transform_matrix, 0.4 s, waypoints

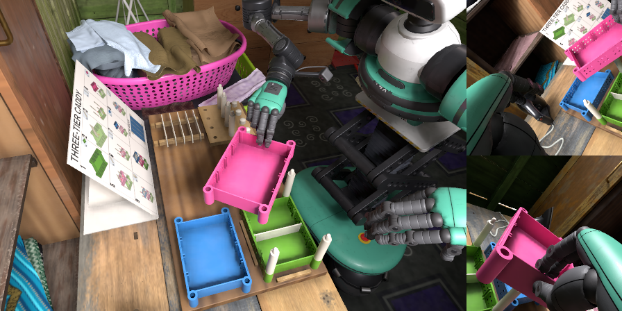R 529 5 242, 33 28 -90, 69 58 44, 0, tips 15 41 123, 24 53 125, 6 52 125, -10 43 56, -22 42 51. L 520 364 360, 17 -18 -97, -67 70 -25, 96, tips 15 12 123, 21 -106 124, 4 -106 125, -12 -107 122, -28 -104 102. Base. Camera 863 449 752, -34 -61 -72, -89 45 4
right matrix: -0.647 0.687 0.330 0.529 0.762 0.582 0.283 0.005 0.003 0.435 -0.900 0.242; gripper: 0.000; thumb: 0.015 0.041 0.123; index: 0.024 0.053 0.125; middle: 0.006 0.052 0.125; ring: -0.010 0.043 0.056; little: -0.022 0.042 0.051
left matrix: -0.719 -0.672 0.174 0.520 -0.695 0.695 -0.184 0.364 0.002 -0.253 -0.967 0.360; gripper: 0.096; thumb: 0.015 0.012 0.123; index: 0.021 -0.106 0.124; middle: 0.004 -0.106 0.125; ring: -0.012 -0.107 0.122; little: -0.028 -0.104 0.102
base: 0.000 0.000 0.000

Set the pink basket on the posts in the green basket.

right matrix: -0.922 0.352 0.161 0.529 0.387 0.827 0.408 0.039 0.011 0.438 -0.899 0.236; thumb: 0.021 0.079 0.100; index: 0.019 0.033 0.114; middle: 0.004 0.030 0.109; ring: -0.010 0.044 0.055
left matrix: -0.719 -0.672 0.174 0.519 -0.695 0.695 -0.184 0.364 0.002 -0.253 -0.967 0.360
